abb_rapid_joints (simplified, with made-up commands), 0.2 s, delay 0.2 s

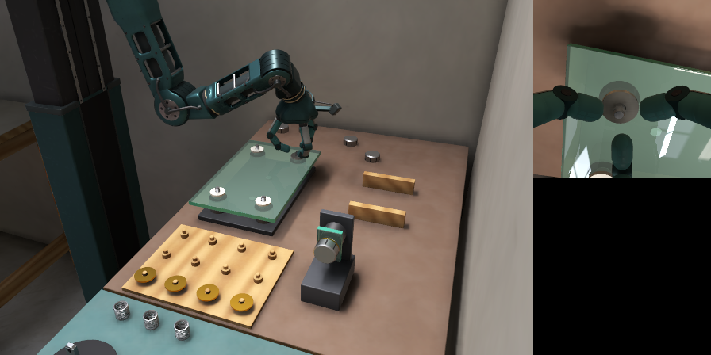R joints -4 10 109 36 -98 126, 445 88 67, 1 0 -100, -35 -94 0, 33, tips 0 -26 136, 21 12 136, -21 12 136. Torso joints 744. Base. Camera 762 -924 619, -32 80 -51, 94 35 -3
MoveAbsJ [-3.7,10.2,109.3,36.4,-98.3,126.3], v10, fine, tool0;
g_MoveTo 33.0;
Set_thumb [0.0,-25.6,135.5];
Set_index [21.4,12.4,136.3];
Set_middle [-20.9,12.0,136.2];
Set_torso [744.4];
Set_base [0.0,0.0,0.0];

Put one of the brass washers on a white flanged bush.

MoveAbsJ [7.1,9.6,117.0,38.4,-105.8,128.6], v300, fine, tool0;
g_MoveTo 52.9;
Set_thumb [0.0,-34.6,139.5];
Set_index [30.4,17.4,139.3];
Set_middle [-29.9,17.0,139.2];
